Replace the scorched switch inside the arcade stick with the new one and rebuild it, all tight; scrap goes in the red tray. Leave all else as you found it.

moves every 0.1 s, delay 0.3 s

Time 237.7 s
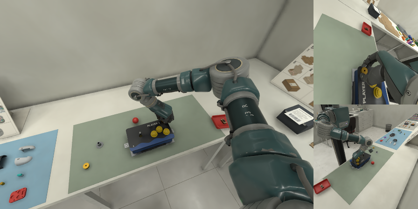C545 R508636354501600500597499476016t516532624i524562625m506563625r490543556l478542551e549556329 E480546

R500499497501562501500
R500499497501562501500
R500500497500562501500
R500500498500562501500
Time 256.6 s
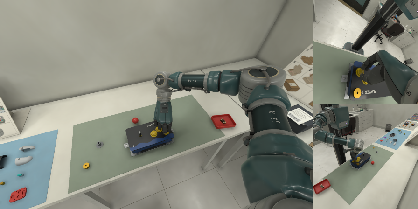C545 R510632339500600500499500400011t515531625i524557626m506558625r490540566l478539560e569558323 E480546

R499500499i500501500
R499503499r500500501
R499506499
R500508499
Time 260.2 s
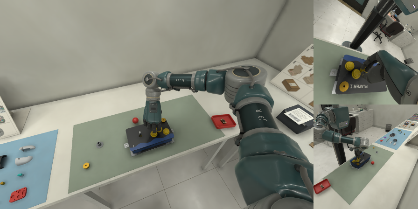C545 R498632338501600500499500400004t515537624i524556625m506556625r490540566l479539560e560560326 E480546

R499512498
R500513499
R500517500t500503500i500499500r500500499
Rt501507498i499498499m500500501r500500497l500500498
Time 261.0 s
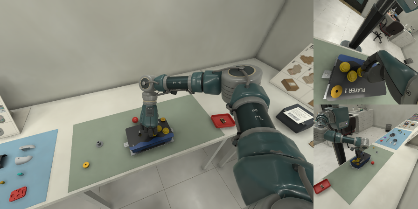C545 R495634337500600500499500400002t515538624i523556625m506555623r490540565l479539559e558560328 E480546

R500490499500499500500r500500497l500501498
R500490498r500500497l501501498
R500494498500500500500r500501498l500501498
Rt499494502i501500501m500502502r500500503l500499502
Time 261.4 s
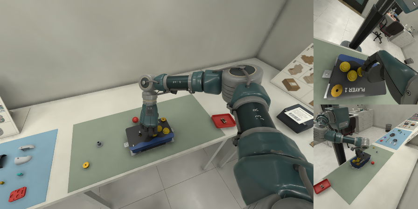C545 R495633336501600500499500400000t516541623i523556625m506554624r490540561l479539556e558559327 E480546

Rm500502501
R498499498500499500500i501501501
R494493496500496500500r500500502l500500502
R487486493500490500500t500497500i500503500m500502500r500500502
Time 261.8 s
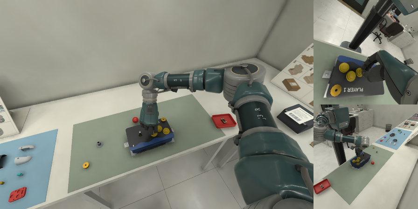C545 R495631336500600500500500400000t516542623i523555625m506555625r490540560l479540554e559558327 E480546

R480484490500480500500t500492500i500509500m500508500r500500502l500500502
R474486487500471500500t500487500i500513500m500513500r500500502
R469492485500462500500t500488500i500512500m500512500l500500501
R466497484500455500500l501500501
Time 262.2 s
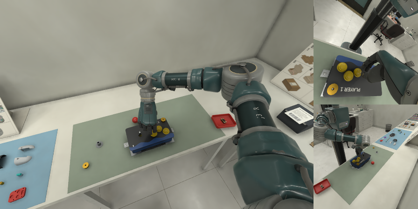C545 R493628335500600500506500400005t515537624i524556626m506557625r490540564l478539558e556557327 E480546

R466502483500450500500
R467504483500448500500
R470506484500448500500
R472506486500448500500e446466489
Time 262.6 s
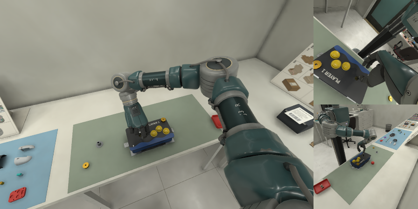C545 R481624329500600499554499416031t515524624i524570625m506570625r490540565l479539559e539555330 E480546

R473507486500448500500e453466488
R473506487501448500500e462481488
R473510486500448500500e471498490
R474509488500448500500
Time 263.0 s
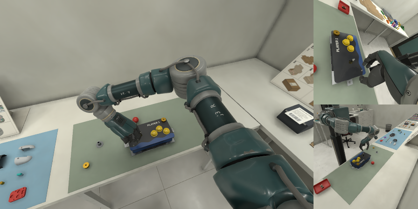C545 R469627323500600498597499475033t515523624i524571625m506571625r490540566l479539559e518551327 E480546

R474509487499448500500e483498493
R474509486500448500500e489498495
R474510486500448501500e492497496
R473510486500447501500e501504501
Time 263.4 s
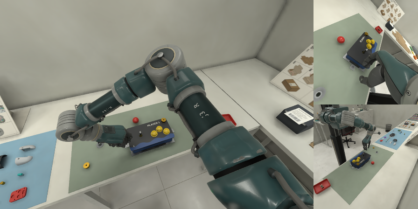C545 R458631319501600499588499547033t515523624i524571625m506571625r490540566l479539559e505546323 E480546

R472510486499447500500e508511505
R471511486500448500500e512521507
R469511486500449501500e511514506
R468512484499449501500e509510504
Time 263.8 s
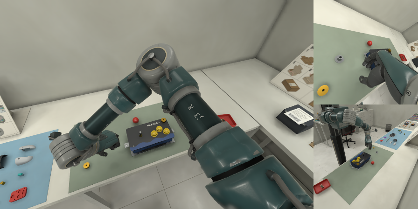C545 R448635314502600499532500595033t515523624i524571625m506571625r490540566l479539559e501545322 E480546

R468512484499454501500e509514504
R470511485500461501500e506515503
R475508489500472501500
R481507492499481501500
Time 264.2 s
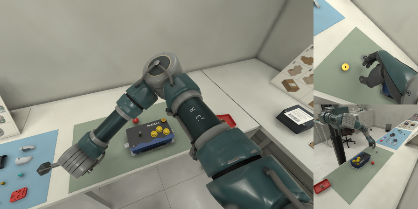C545 R435640308503600500460501592033t515523624i524571625m506571625r490540566l479539559e505551324 E480546

R490504495499491501500
hold
R500500499
hold
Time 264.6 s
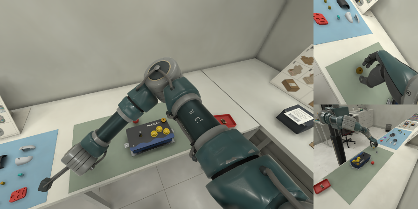C545 R425644303502600500425502566033t515523624i524571625m506571625r490540566l479539559e505554324 E480546

R499501500500500500500
R500505500e503507501
R501509499e504516501
R501510499e504517501
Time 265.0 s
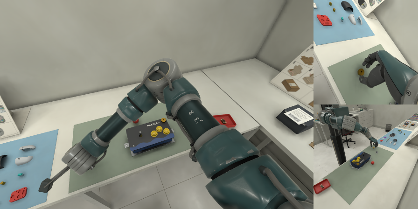C545 R424644302502600500423501564033t515523624i524571625m506571625r490540566l479539559e505555324 E480546

R500509500t500504500i500497500m500498500e504514501
R500506500t500506500i500495500m500496500e502511500
Ri500495500m500496500
Rt500505500i500495500m500496500
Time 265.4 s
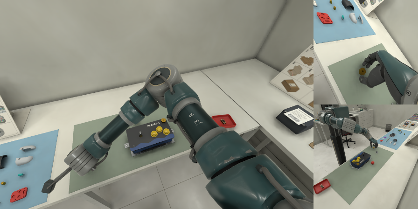C545 R424647302502600500423502564033t515523624i524571625m506571625r490540566l479539559e506559324 E480546

Rt500504500i500495500m500496500
Rt500502500i500494500m500496500
Rt500499500i500500499m500496501
Rm500496500
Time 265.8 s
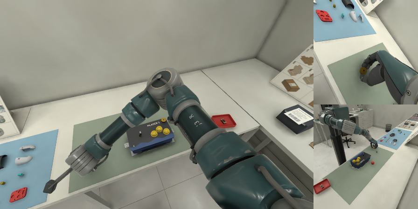C545 R424649303502600500423501564022t515529624i524565626m506567625r490540566l479539559e506562324 E480546

Rm500495500
Rt501505499i499498500m500499499
Rt501510498i499496500m500498499r500501499l500500499
R500499499t501514497i499494499m500496498r500500497l500500497
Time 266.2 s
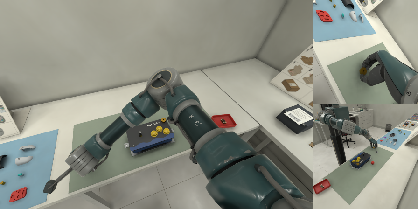C545 R424648303502600500423501564020t514528625i524564625m506562626r490540566l479539559e506562324 E480546

R500495499t500511497
R501490499m500494497r500500497l501500497
R506484501r500500497
R513481504m499494498l500500498
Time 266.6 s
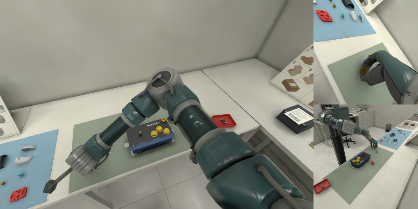C545 R424648303502600500423502564018t515530625i524564625m506562626r490540564l479539558e506562324 E480546

R525482508t501511497m499495498r500500497l500500498
R535483512
R544482516m500495498r499501497l500501498
R549481518
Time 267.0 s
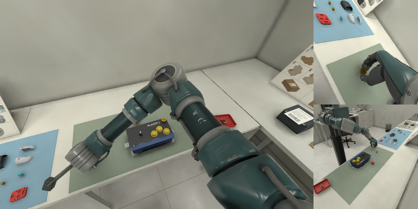C545 R427643304502600500423501564018t515530624i524563625m506561625r491540561l479539555e510557326 E480546

R552483518
R553486518500500500500t501513497i499493498m500494498r500501499l500501499
R553490518t500511497i499494498m500495498e564485495
R551492518r500501499l500501499
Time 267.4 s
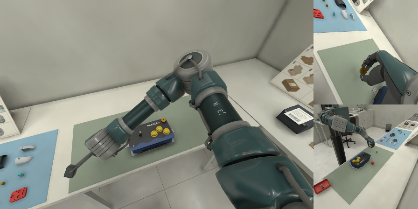C545 R443635310501600500423501564017t515530624i524563625m506561625r490540558l479540553e528550329 E480546

R542495515r500501499e555500488
R532499511500500500500r500502499e544508488
R520505506e528509492
R510509503
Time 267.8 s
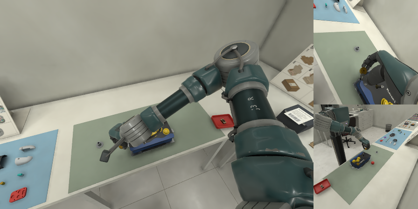C545 R465631318501600500423501564017t514530624i524563625m506561625r490541557l478541552e553544328 E480546

R503508501
hold
hold
hold
